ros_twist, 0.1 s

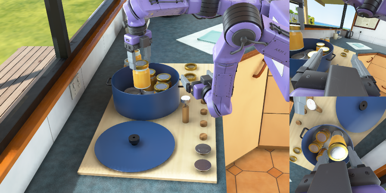R 620 -40 242, 0 0 -100, 71 71 0, 61. L 409 -22 186, 32 -95 0, -95 -32 0, 94. Base. Camera 481 1163 817, 9 -85 -51, -100 -7 -6

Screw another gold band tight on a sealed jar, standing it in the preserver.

right_twist: {linear: {x: -0.001, y: -0.003, z: -0.058}, angular: {x: 0.00, y: 0.00, z: 0.00}}
right_gripper: {position: 0.050}
left_twist: {linear: {x: 0.023, y: 0.070, z: 0.007}, angular: {x: 0.05, y: 0.12, z: 0.17}}
left_gripper: {position: 0.094}
cmd_vel: {linear: {x: 0.000, y: 0.000}, angular: {z: 0.00}}
